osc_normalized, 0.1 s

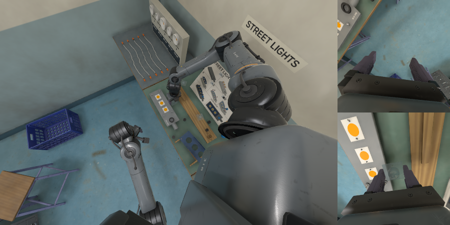R 324 -435 878, 0 0 -100, -59 -81 0, 51. L 388 -53 1056, 0 0 -100, 0 100 0, 94. Base. Camera 183 -50 1725, 15 -32 -94, -91 -42 0

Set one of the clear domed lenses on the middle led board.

[0.133, 0.052, -0.001, 0.000, 0.000, 0.000, 0.02, 0.000, 0.000, 0.000, 0.000, 0.000, 0.000, -1.00, 0.000, 0.000, 0.000]
